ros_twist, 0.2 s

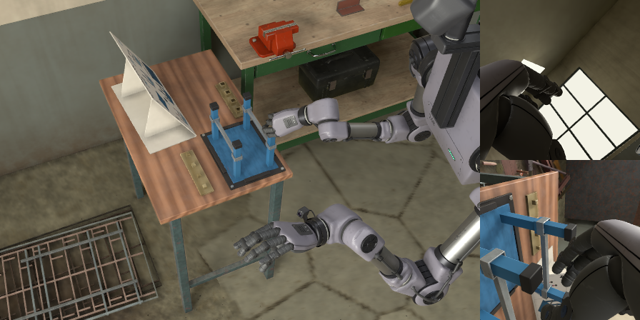R 412 -409 218, 22 -77 -60, 92 37 -15, 34, tips 15 24 124, 23 77 125, 5 70 126, -11 40 66, -27 37 59. L 627 257 531, 83 35 -43, -44 -4 -90, 96, tips 15 12 123, 26 -105 124, 5 -106 125, -16 -106 122, -40 -102 103. Base. Camera 771 846 1569, -12 -63 -76, -98 18 1

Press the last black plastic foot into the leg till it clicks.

right_twist: {linear: {x: 0.002, y: 0.000, z: -0.008}, angular: {x: 0.67, y: 0.09, z: -0.19}}
right_gripper: {position: 0.027}
right_thumb: {thumb_x: 0.000, thumb_y: 0.007, thumb_z: 0.000}
right_index: {index_x: -0.001, index_y: -0.015, index_z: 0.000}
right_middle: {middle_x: 0.000, middle_y: -0.026, middle_z: 0.000}
right_ring: {ring_x: 0.000, ring_y: 0.000, ring_z: 0.000}
right_little: {little_x: 0.000, little_y: 0.000, little_z: 0.000}
left_twist: {linear: {x: 0.000, y: 0.000, z: 0.000}, angular: {x: 0.00, y: 0.00, z: 0.00}}
left_gripper: {position: 0.096}
left_thumb: {thumb_x: 0.000, thumb_y: 0.000, thumb_z: 0.000}
left_index: {index_x: 0.000, index_y: 0.000, index_z: 0.000}
left_middle: {middle_x: 0.000, middle_y: 0.000, middle_z: 0.000}
left_ring: {ring_x: 0.000, ring_y: 0.000, ring_z: 0.000}
left_little: {little_x: 0.000, little_y: 0.000, little_z: 0.000}
cmd_vel: {linear: {x: 0.000, y: 0.000}, angular: {z: 0.00}}
